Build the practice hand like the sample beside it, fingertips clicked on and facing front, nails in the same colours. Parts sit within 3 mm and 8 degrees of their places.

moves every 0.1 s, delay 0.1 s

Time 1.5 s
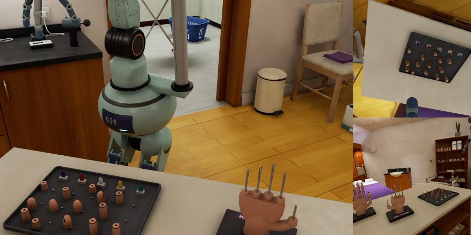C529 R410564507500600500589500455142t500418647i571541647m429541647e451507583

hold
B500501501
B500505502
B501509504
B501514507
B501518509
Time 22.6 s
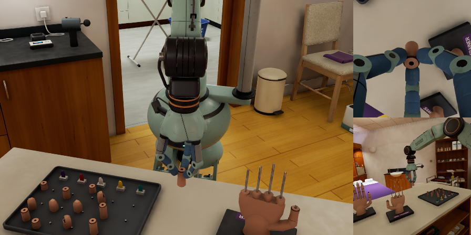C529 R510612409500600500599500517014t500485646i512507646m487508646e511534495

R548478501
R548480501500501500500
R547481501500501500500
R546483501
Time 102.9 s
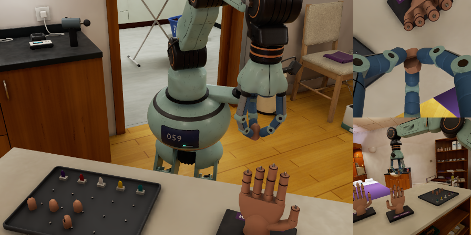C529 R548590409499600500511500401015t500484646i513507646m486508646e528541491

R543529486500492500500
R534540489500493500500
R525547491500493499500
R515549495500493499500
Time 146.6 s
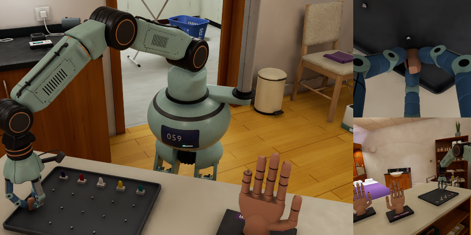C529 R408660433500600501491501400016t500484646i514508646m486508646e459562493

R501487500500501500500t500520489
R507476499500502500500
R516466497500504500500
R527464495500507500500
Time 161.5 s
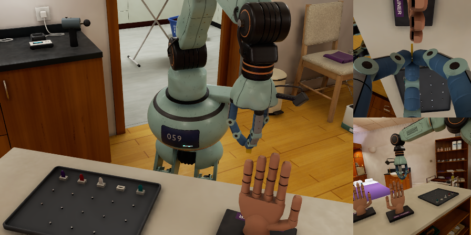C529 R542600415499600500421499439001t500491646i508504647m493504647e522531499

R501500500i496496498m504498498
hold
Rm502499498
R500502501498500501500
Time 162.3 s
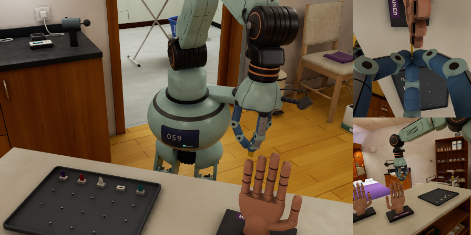C529 R542603416493600493421490440000t500491646i507504647m493504646e523528502

R499506498
R499505497499500500500
R499504498
R499503499501500500500
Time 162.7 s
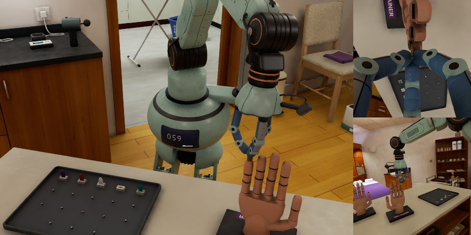C529 R542606415492599492421489440000t500491646i507504647m493504646e523529502

R499503499503500499500
R499504498505500498500
R499505497507500497500
R499504498506500497500
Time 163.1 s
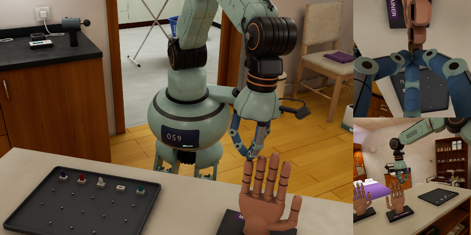C529 R541607414496600500421496439000t500491646i507504647m494504646e523532498

R500502499
hold
hold
hold
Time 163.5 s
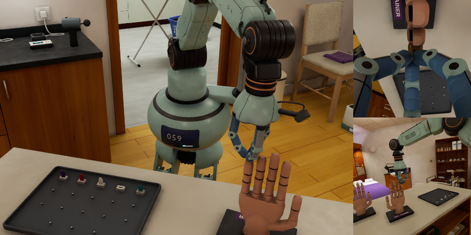C529 R541607414496600501421498439000t500491646i507504647m494504646e523533497

hold
R500501500
R500502500i496496497m501499500
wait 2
R500501500t500503498i497497498
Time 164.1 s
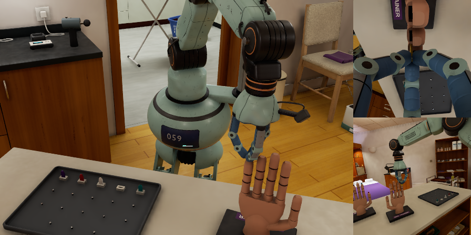C529 R541608414496600501421498439000t500491646i507504646m493504646e523533497

R500500500t500501500i499499500m501500500
Rt500499500i501500500m499501500
R499499500t500497500i503501500m497502500
R493498502t500495500i505503500m495503500
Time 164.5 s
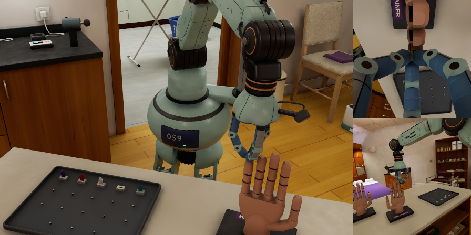C529 R541607414496600501421498439005t500489647i509505647m492505646e523533497

R485498506500498500500t500491500i509505500m493504500
R472501512500494500500t500494500i506504500
R460504518500489500500m496502500
R453508521501486499500
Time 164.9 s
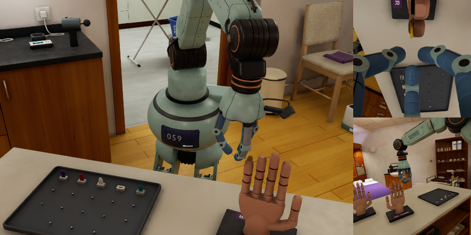C529 R527608420497600501428498430019t500482647i515509647m486508646e517528502

R450510522501485499500
R449512521500484500500
R449513522500484500500
R450513522501484500500
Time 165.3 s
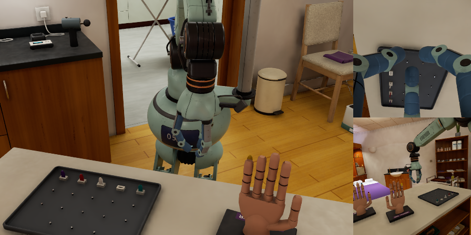C529 R508613428498600501444499417019t500482647i515509647m485508646e509522510

R450514522501484500500
R451515521500484500500
R451516522500484500500
R451517522500484500500
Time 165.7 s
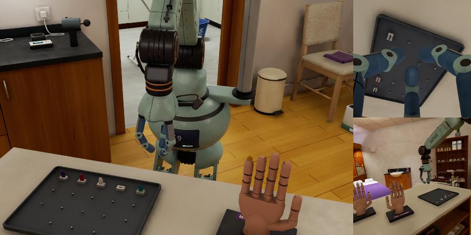C529 R486620438499600500466500406019t500482647i515509647m485508646e502520514

R451518521500484500500
R451519521500484500500
R452520521501484500500
R452521521501484500500
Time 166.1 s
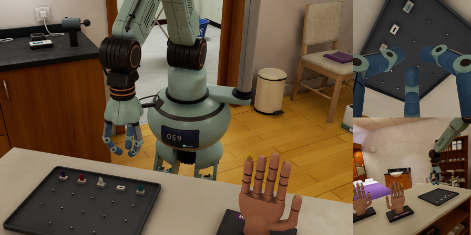C529 R465628447500600500489500401019t500482647i515509647m485508646e494521515

R453522520500484501500
R454525520500484501500
R456528520500484500500
R461531517500485500500
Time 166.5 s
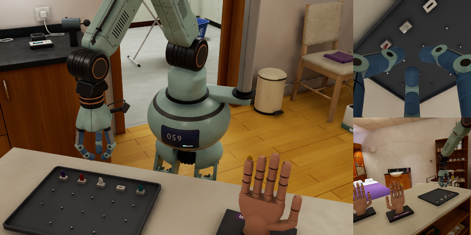C529 R445639455501600500513500401019t500482647i515509647m485508646e484525513

R467532514500486500500
R480526509500491501500
R491518504500496501500
R498509502
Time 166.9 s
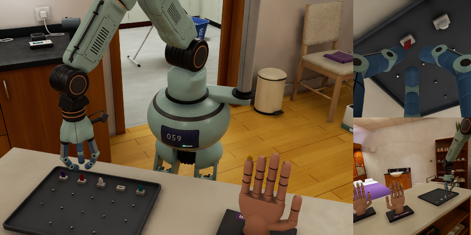C529 R435651459501600500527500404019t500482647i515509647m485508646e476531509

R500503500
hold
R500500500
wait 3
R500499500
hold
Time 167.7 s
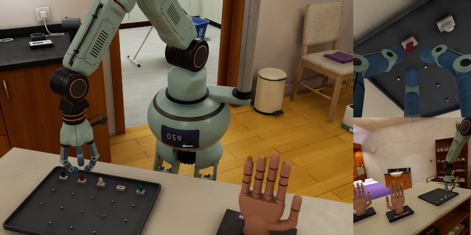C529 R435651459500600500527500404019t500482647i515509647m485508646e476531509

hold
hold
R501505501500499500500
R501511501
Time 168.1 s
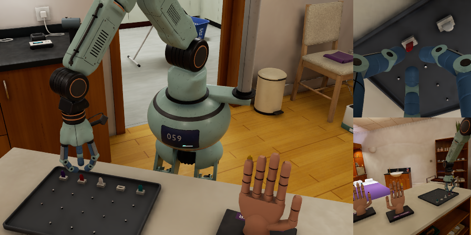C529 R435652460500600500528500404019t500482647i515509647m485508646e476531509

R500513501
R500513500
R500511500
R500508500
